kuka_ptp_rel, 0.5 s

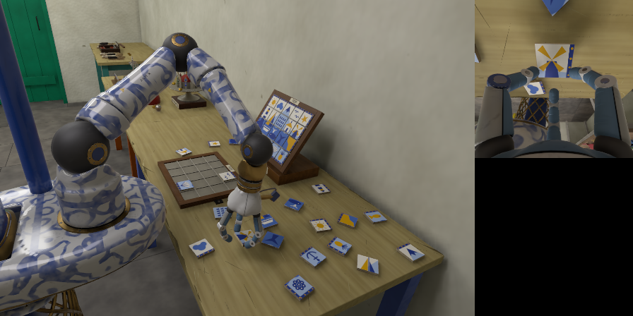R joints -34 58 -66 122 60 57 49, 382 -122 64, -16 -1 -99, -47 -88 8, 46, tips 0 -35 147, 29 19 147, -19 12 144. Torso joints 584. Base. Camera 91 -673 626, 40 79 -47, 90 -43 4

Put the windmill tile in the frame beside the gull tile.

PTP_REL {A1 -16.43, A2 0.02, A3 -0.57, A4 -1.09, A5 -0.30, A6 4.47, A7 17.41}
GRIP(31.3)
SET_index({index_x 0.4, index_y -1.0, index_z -0.2})
